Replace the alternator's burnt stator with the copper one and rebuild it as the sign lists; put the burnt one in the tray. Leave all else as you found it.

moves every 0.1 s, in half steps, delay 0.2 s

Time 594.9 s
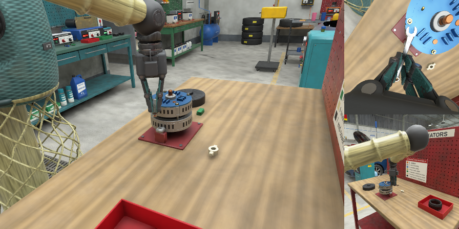C525 R479566410500600500600500507010e391469340

hold
hold
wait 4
R497504509500496500500
R493510516500492500500
R492508520
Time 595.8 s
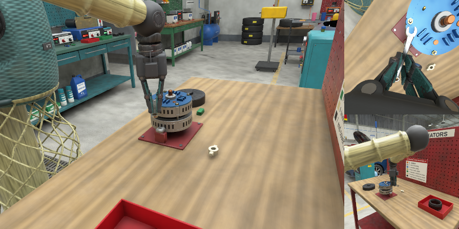C525 R479566411500600500600500507010e392469340

R492502520
R493500513
R494500506
R497500500
hold
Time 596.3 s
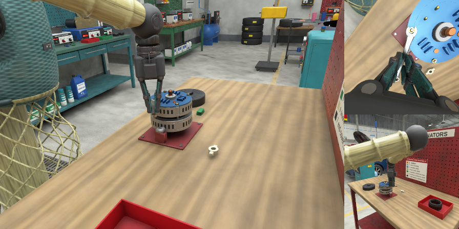C525 R478568415500600500600500510010e393468341

hold
R489500500500512500500
R477500500500526500500e486506489
R473498502500536500500
R469498503501540501500
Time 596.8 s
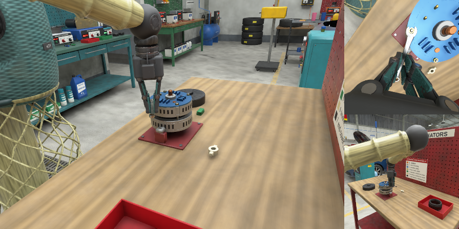C525 R476568414501600500600499503010e392468340

R468498508500546503500
R465498511500552503500
R463498515503556503500e487496496
R464498520503560503500e489500495
R464498526503564503500e496500499
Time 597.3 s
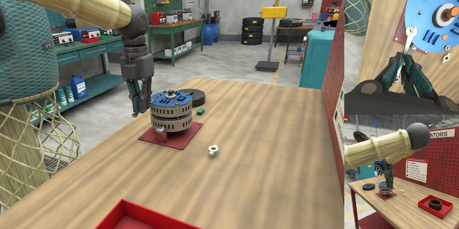C525 R468568416501600499592498461010e388467338

R465498530503568503500e500492503
R470498537501570501500e507490507
R474498541501572501500
R480498547504574501500
R485498550504576501500
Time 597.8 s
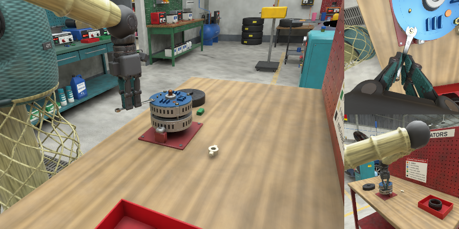C525 R459568424501600498548498412010e388464339

R492498551503576500500e529486522
R498498551504574499500
R505498549504574499500
R512498548504572499500e535480533
R518498545503570497500e535484533
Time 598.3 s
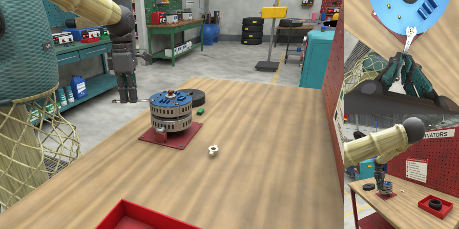C525 R457568435500600499485499401010e396458347

R523498542503568497500e533486532
R526498536503564497500e530488529
R529498533503562497500e527486529
R530498529501558496500e526486528
R530500524501552496500e522490524
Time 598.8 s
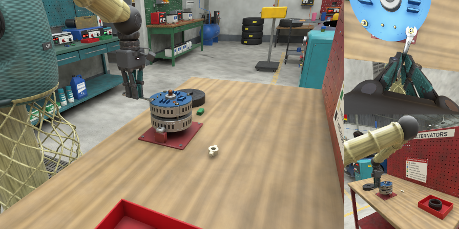C525 R460568444498600499439498421010e404455354

R529498519501548496500e516490521
R527498515501542496500e513492518
R521498510501528496500
hold
hold
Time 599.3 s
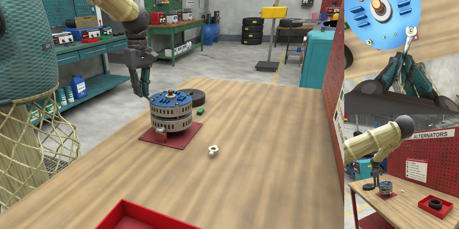C525 R465568449498600499414498449010e410452361

R511498503501510496500
R516498504501516496500
R519498507501522496500
R521498507500526497500
R521498507500526497500
R521498507501526496500
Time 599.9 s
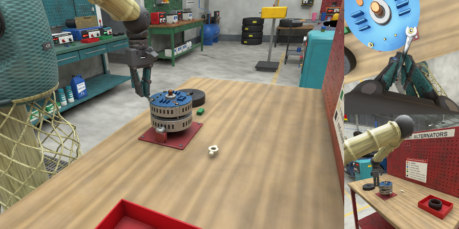C525 R466568450498600500411499455010e411451363

R521498504501526496500e504496507
R521498504500524494500e504500504
R520498502499522496500e504496507
R520498502500522497500
R520498502501522496500
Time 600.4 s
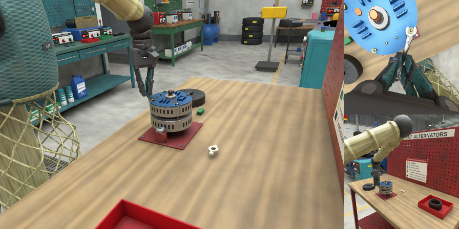C525 R469568451498600500405498468010e413451364

R520498502500522494500
R518498501499520496500
R518498501499518496500
hold
R514498500500512497500
